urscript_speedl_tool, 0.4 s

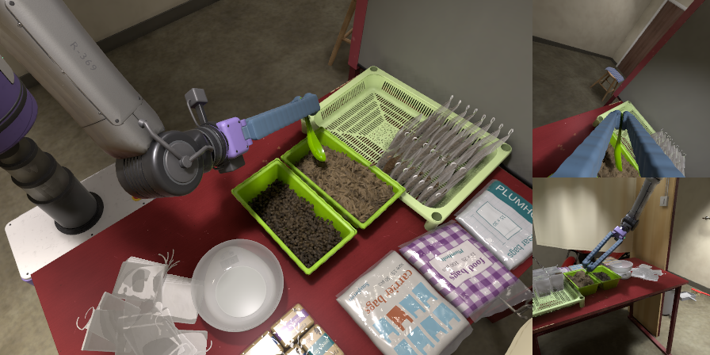R 37 583 571, 50 49 71, 83 -51 -23, 1. Camera 774, -6 83 55, 100 7 0

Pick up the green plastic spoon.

speedl(in_tool([-0.027, -0.100, 0.067, -0.02, 0.30, -0.52]), a=5)
rq_move(255)
